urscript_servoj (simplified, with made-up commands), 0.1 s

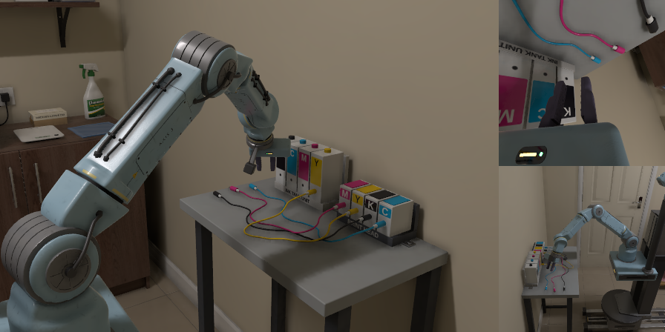R joints -10 46 24 81 -20 35 -29, 664 311 100, 31 36 -88, -78 63 -2, 24. Torso joints 484. Camera -62 -721 525, 53 79 -32, 83 -55 0
servoj([-0.1732, 0.8002, 0.4234, 1.4121, -0.3418, 0.6127, -0.5013])
rq_move(169)
set_torso([0.484])

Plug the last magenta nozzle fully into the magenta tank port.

servoj([-0.1485, 0.8540, 0.5161, 1.3681, -0.3694, 0.6733, -0.6625])
